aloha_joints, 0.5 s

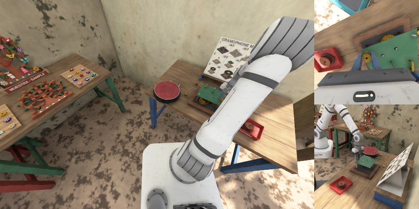R joints 41 29 109 0 43 -167, 440 -327 150, 0 1 -100, 81 59 0, 26. Torso joints 539. Base. Camera -4 147 740, 58 -2 -81, -4 -100 0
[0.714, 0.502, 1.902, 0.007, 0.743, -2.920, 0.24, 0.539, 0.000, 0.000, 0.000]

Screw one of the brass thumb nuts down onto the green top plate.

[0.714, 0.522, 1.903, 0.006, 0.723, -2.921, 0.00, 0.539, 0.000, 0.000, 0.000]
